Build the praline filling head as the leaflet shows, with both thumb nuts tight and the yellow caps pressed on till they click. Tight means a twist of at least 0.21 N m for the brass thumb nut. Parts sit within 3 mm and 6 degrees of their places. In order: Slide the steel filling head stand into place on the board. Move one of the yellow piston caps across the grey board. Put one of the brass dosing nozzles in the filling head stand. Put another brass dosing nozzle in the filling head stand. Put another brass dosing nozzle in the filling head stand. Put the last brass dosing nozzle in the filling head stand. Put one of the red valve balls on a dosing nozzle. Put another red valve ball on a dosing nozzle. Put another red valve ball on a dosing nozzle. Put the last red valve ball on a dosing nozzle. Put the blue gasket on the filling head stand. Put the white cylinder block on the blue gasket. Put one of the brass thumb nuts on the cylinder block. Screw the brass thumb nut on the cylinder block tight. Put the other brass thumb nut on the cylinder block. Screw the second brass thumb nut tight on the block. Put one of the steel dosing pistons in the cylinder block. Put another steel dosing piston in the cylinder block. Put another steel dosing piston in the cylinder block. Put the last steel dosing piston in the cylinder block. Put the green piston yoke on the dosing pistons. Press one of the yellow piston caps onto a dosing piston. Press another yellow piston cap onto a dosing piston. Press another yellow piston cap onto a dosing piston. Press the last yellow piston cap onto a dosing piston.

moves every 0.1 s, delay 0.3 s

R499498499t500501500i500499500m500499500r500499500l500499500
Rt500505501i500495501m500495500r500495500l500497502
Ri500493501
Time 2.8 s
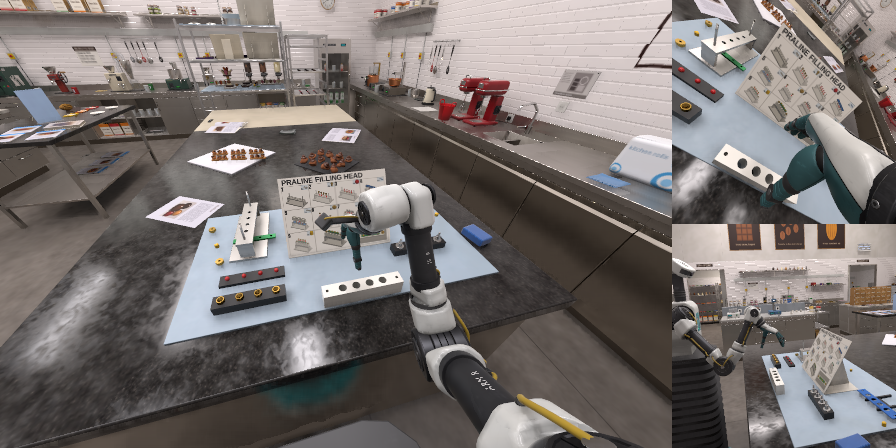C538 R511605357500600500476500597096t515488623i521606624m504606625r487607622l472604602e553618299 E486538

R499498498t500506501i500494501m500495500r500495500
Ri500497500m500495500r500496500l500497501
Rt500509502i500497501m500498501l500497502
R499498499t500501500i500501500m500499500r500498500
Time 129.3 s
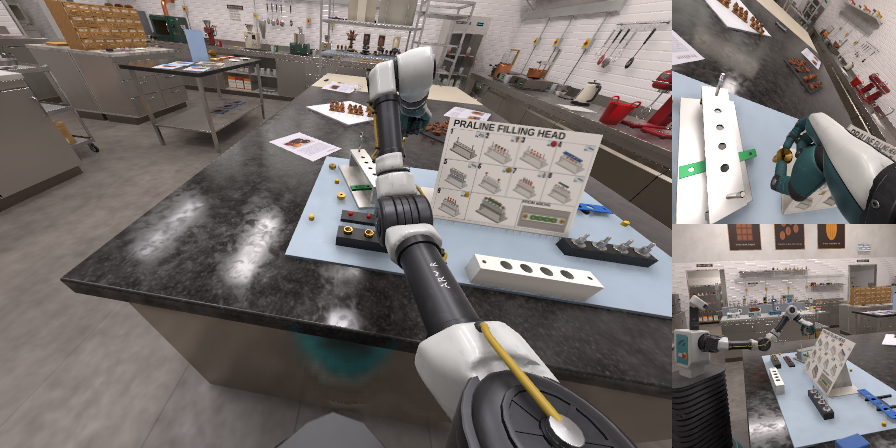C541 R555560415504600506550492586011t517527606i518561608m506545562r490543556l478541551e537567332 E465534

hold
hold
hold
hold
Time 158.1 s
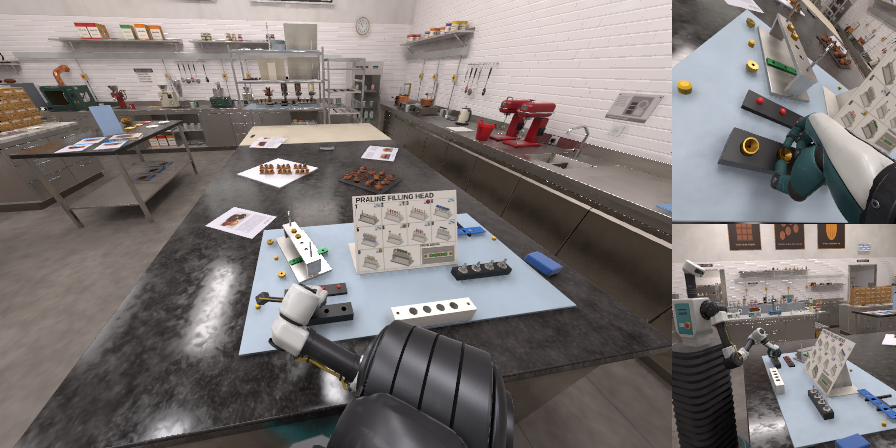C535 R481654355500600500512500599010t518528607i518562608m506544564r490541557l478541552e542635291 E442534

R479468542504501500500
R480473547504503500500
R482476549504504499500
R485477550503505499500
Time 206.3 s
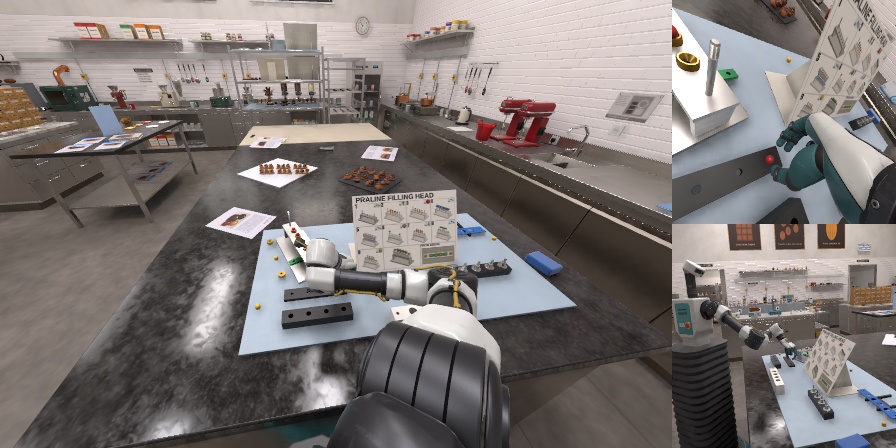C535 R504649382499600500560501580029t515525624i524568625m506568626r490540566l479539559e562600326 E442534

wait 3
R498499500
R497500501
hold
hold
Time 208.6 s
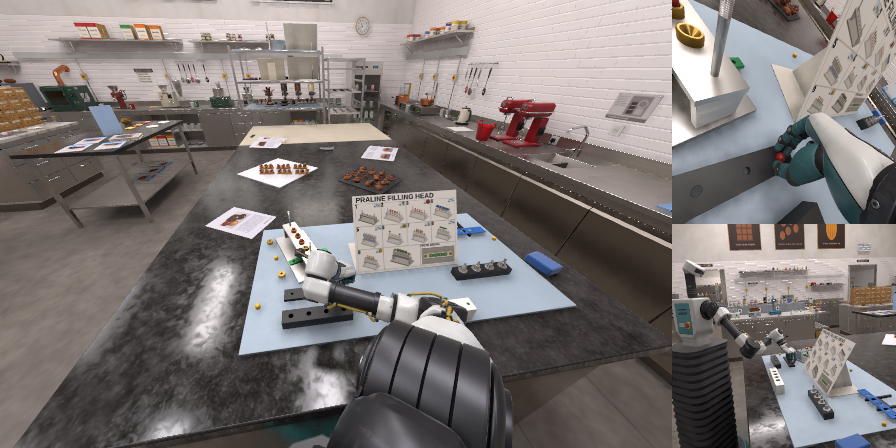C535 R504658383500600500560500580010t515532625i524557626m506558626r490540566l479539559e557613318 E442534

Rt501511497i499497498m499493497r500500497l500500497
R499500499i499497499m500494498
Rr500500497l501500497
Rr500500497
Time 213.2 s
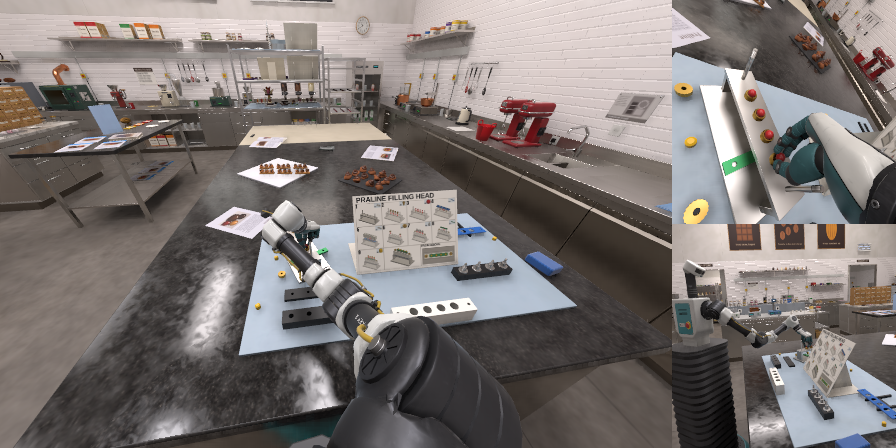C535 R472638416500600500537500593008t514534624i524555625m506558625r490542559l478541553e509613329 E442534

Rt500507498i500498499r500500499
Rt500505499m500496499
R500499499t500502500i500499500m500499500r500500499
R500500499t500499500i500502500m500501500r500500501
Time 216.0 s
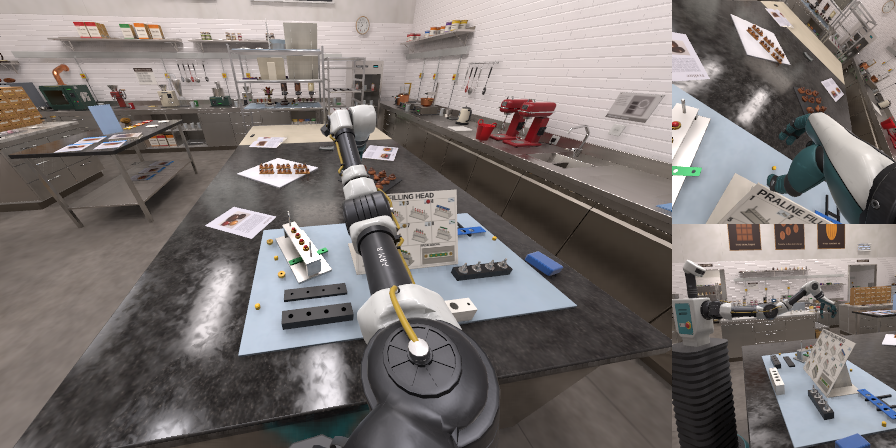C535 R515579446500600500485500599056t515511625i524582626m507582626r490540566l478539560e519565350 E442534

hold
hold
B498498500
B495496500
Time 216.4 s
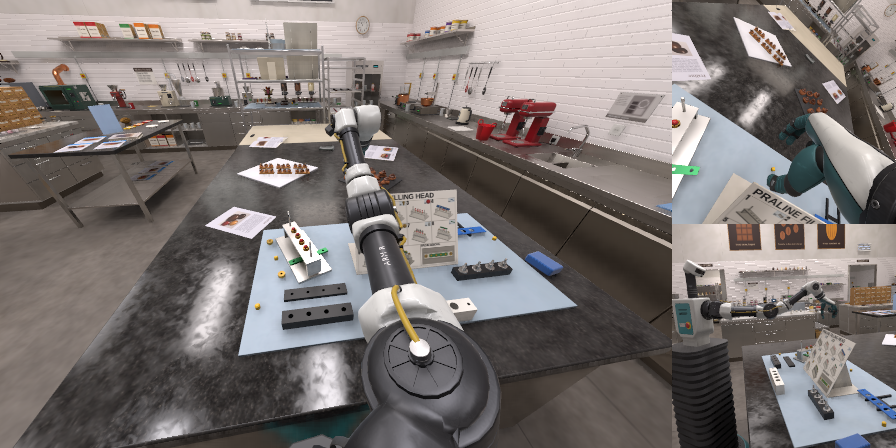C535 R515579446500600500484500599056t515511625i524582626m507582626r490540566l478539560e519564350 E442534

B493494500
B491492500
B488489500
B485487500
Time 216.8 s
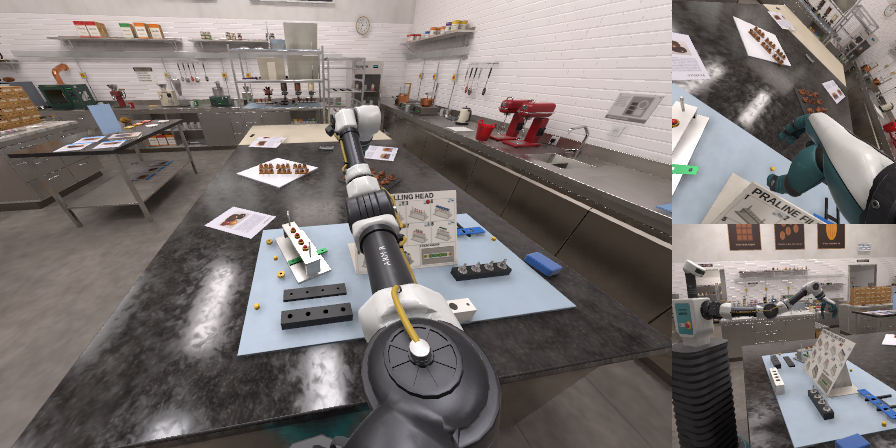C535 R516579446500600499484501599056t515511625i524582626m507582626r490540566l478539560e520564350 E442534

B483486500
B482484500
B480482500
B478481499
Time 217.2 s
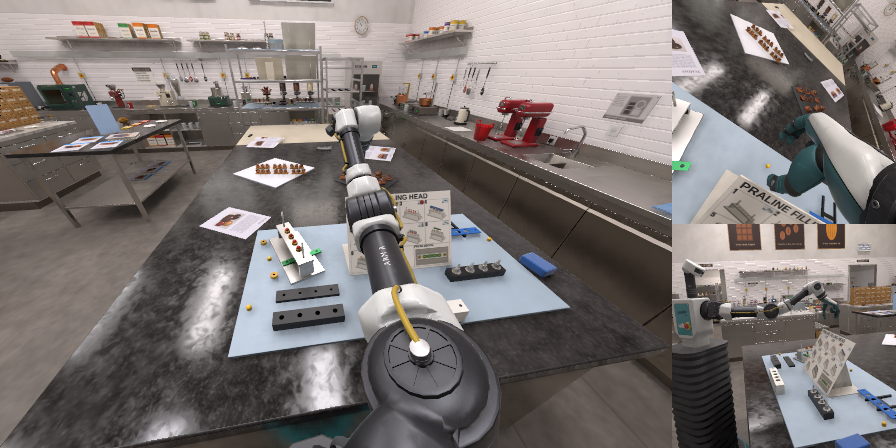C535 R516579446500600499484501599056t515511625i524582626m507582626r490540566l478539560e520564350 E442534

B475479499
B474477500
B472476500
B470475500
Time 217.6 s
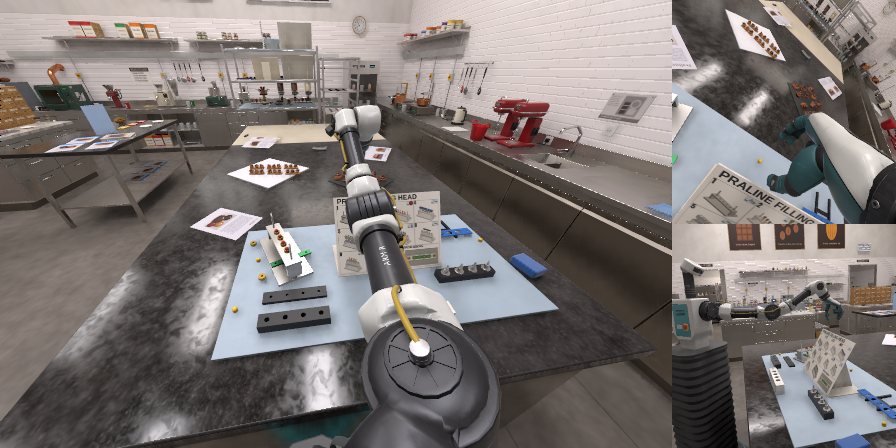C535 R515579446500600499484501599056t515511625i524582626m507582626r490540566l478539560e518564350 E442534

B469474499
B468472499
B467471499
B466470500
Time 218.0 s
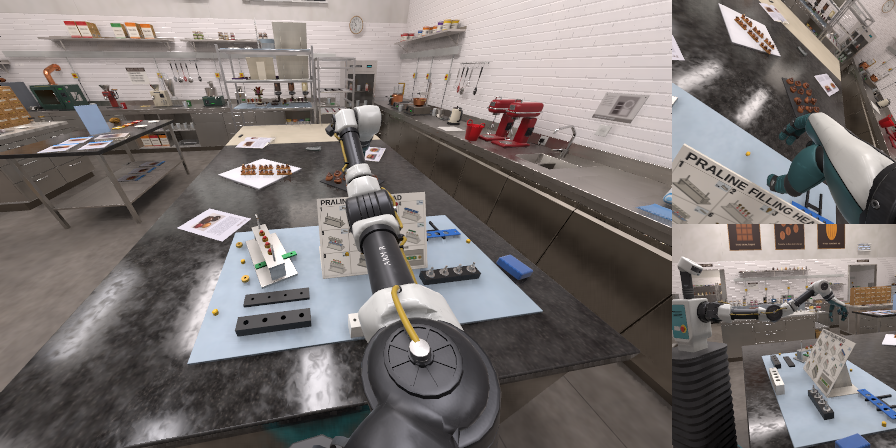C535 R515579446500600500484500599056t515511625i524582626m507582626r490540566l478539560e519564350 E442534

B465470500
B465469500
B465469500
B464469500
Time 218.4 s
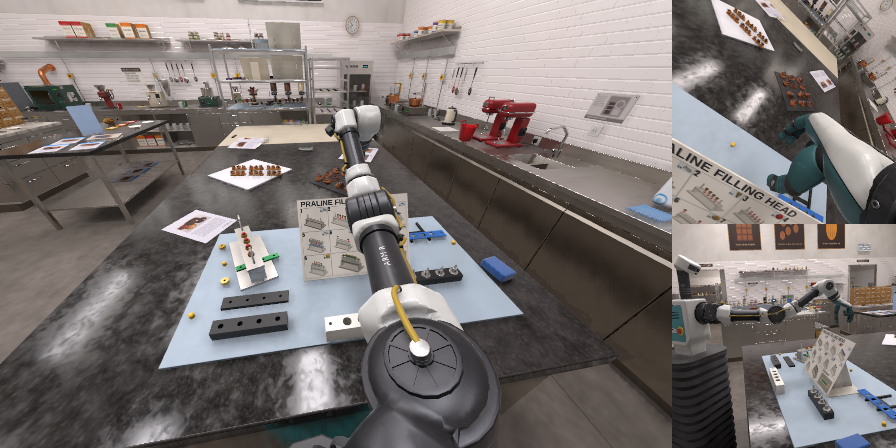C535 R515579446500600499484501599056t515511625i524582626m507582626r490540566l478539560e517564350 E442534

B464469499
B464469499
B464469499
B465470500
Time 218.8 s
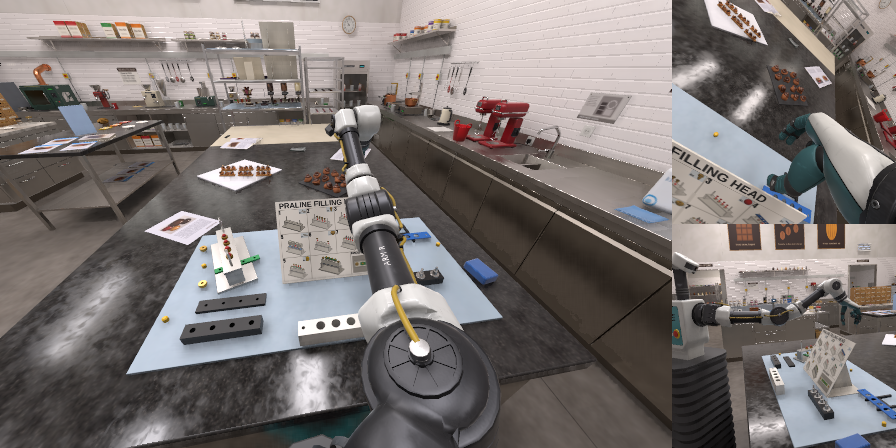C535 R515579446500600499484500599056t515511625i524582626m507582626r490540566l478539560e519564350 E442534

B466470500
B467471500
B468472500
B469473500
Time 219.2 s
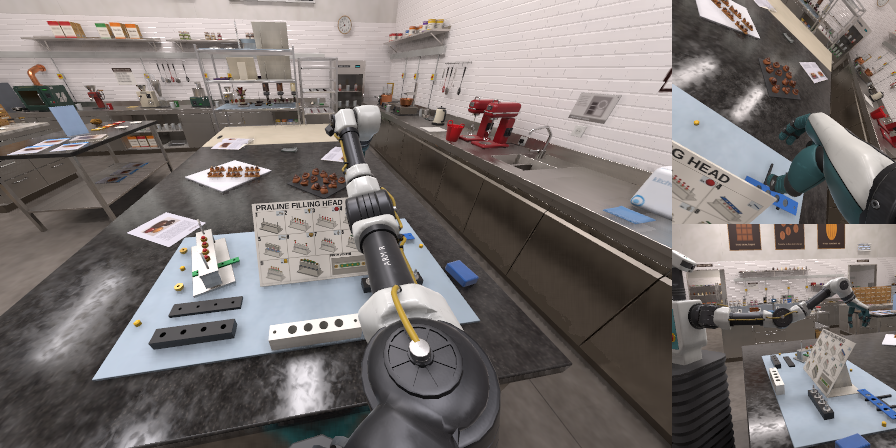C535 R515579446500600500484500599056t515511625i524582626m507582626r490540566l478539560e519564350 E442534

B470474499
B472476499
B473477500
B475479500
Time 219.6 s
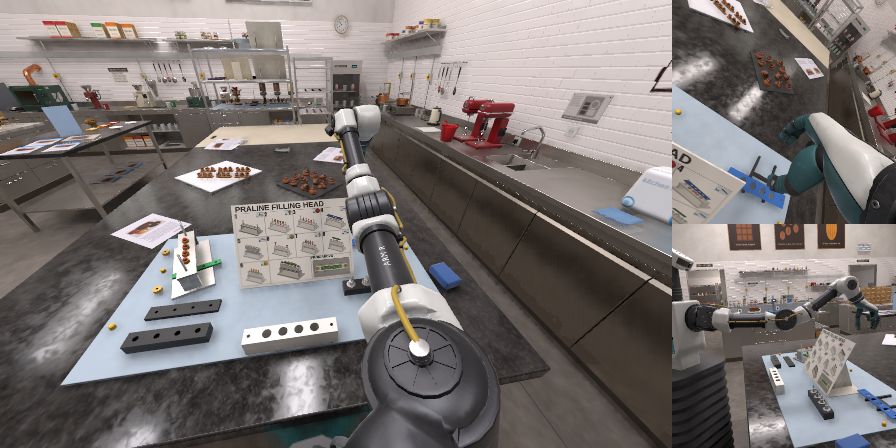C535 R515579446500600500484500599056t515511625i524582626m507582626r490540566l478539560e519564350 E442534

B477480500
B479482499
B481483500
B483485500
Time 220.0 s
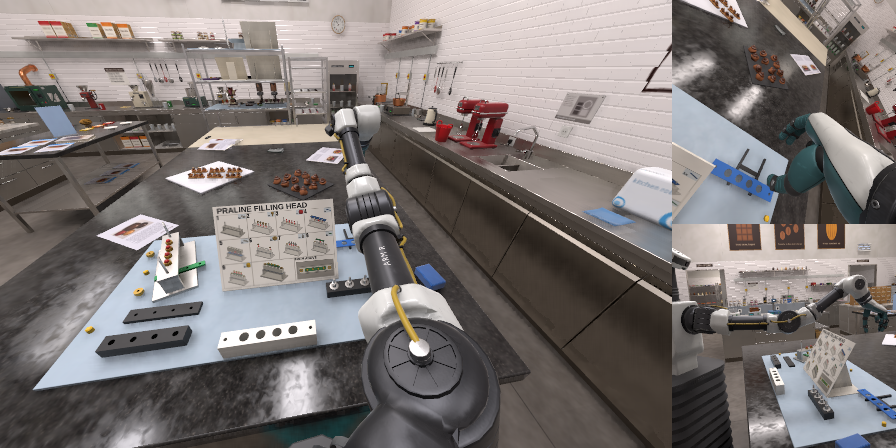C535 R515579446500600500484500599056t515511625i524582626m507582626r490540566l478539560e518564350 E442534

B485487500
B487489500
B490491500
B492493500
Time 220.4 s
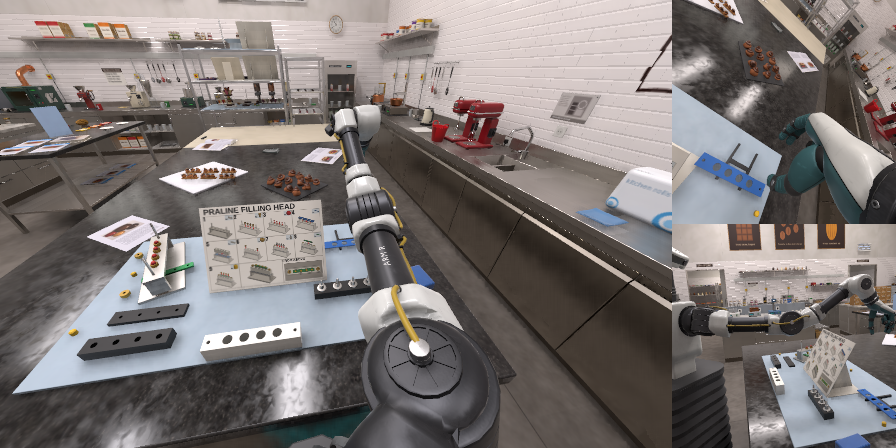C535 R515579446500600499484500599056t515511625i524582626m507582626r490540566l478539560e519564350 E442534

B495495500
B497498500
hold
hold
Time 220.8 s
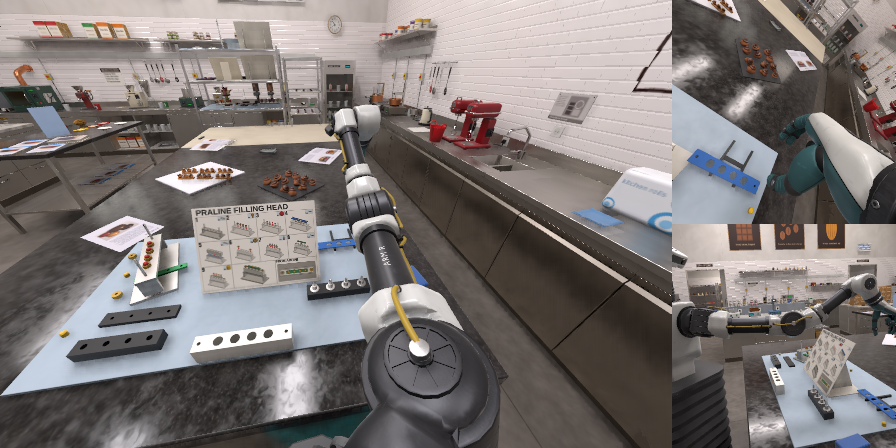C535 R515579446500600500484500599056t515511625i524582626m507582626r490540566l478539560e519564350 E442534

hold
hold
hold
hold
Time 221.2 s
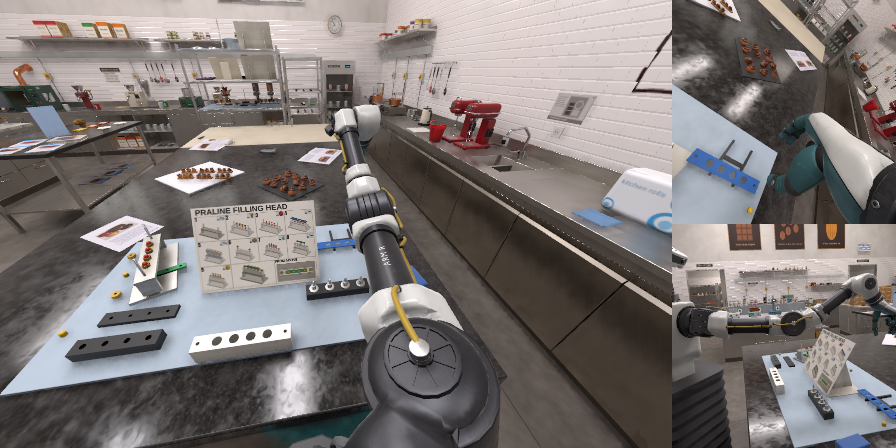C535 R515579446500600500484500599056t515511625i524582626m507582626r490540566l478539560e519564350 E442534

hold
hold
R500499496
R500503497e499502500
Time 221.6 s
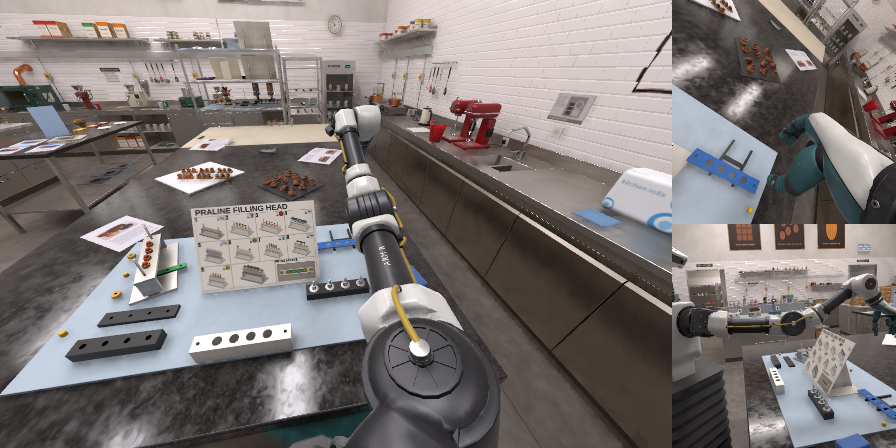C535 R515579446500600499484500599056t515511625i524582626m507582626r490540566l478539560e519564350 E442534

R501510497e499509500
R500519497e499518501
R500525497e502526501
R500527497e503528500
R500525497e503526501
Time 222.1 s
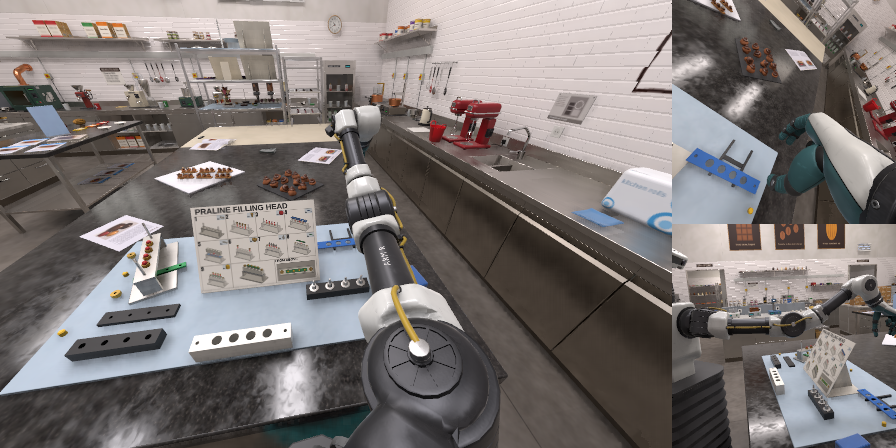C535 R515580446500600499484501599056t515511625i524582626m507582626r490540566l478539560e519566350 E442534

R500521496e501522501
R501519496e500521501
R501520496e500522502
R500520497e499523502
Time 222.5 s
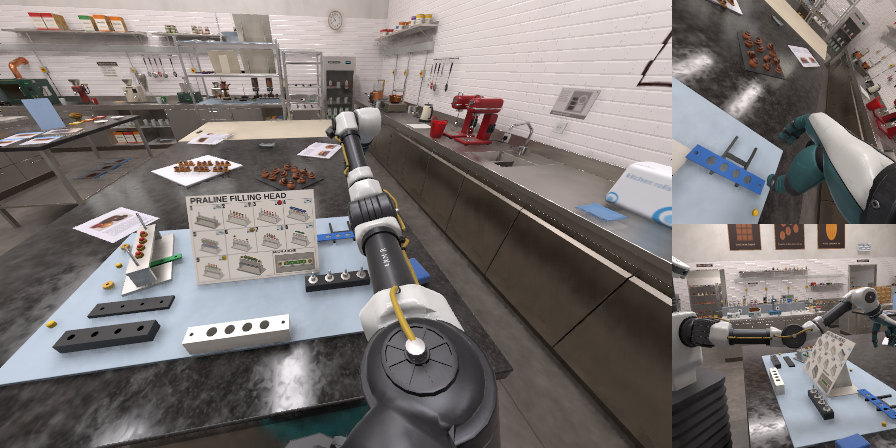C535 R516581446500600499484501599056t515511625i524582626m507582626r490540566l478539560e522568349 E442534

R500516497e497520502
R501508497e497512502
hold
hold
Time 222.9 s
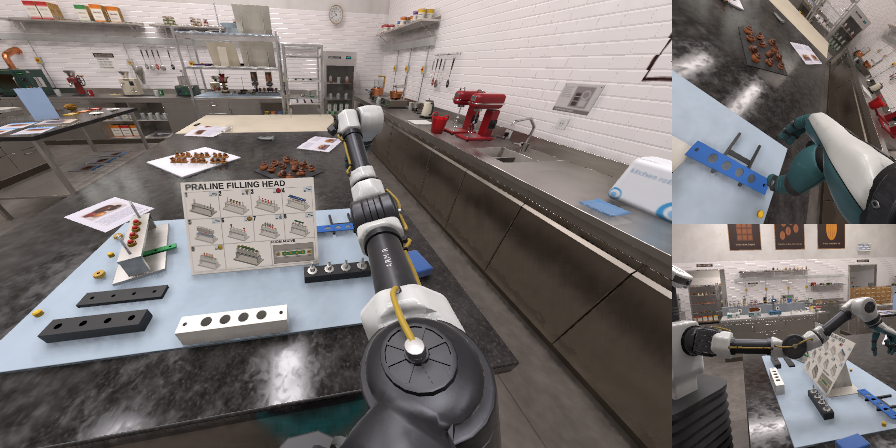C536 R518580444500600499484501599056t515511625i524582626m507582626r490540566l478539560e524568349 E442534

hold
hold
R500500497
R499501497
